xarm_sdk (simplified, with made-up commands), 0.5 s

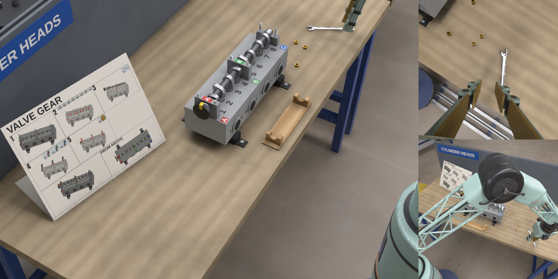R 563 -687 77, 15 10 -98, 41 -91 -3, 40. Camera 59 1106 1438, 35 -58 -74, -86 -51 0
arm.set_servo_cartesian([562.8, -686.6, 76.5, -178.1, -10.6, 23.8])
arm.set_gripper_position(193)

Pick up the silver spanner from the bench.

arm.set_servo_cartesian([557.8, -746.6, 52.1, -180.2, -0.3, 30.6])
